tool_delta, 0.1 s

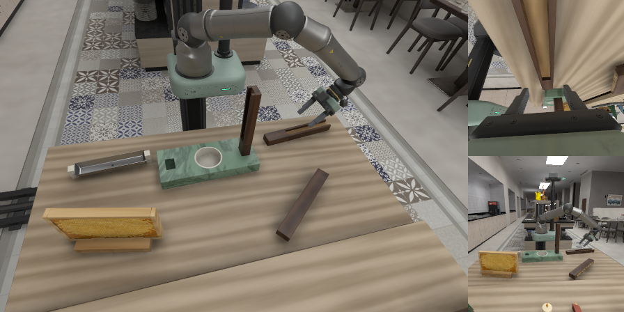R 341 656 758, -65 71 -26, 37 0 -93, 70. Camera 747, 6 77 63, 100 -8 0

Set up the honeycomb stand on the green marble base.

R511500506499499499500
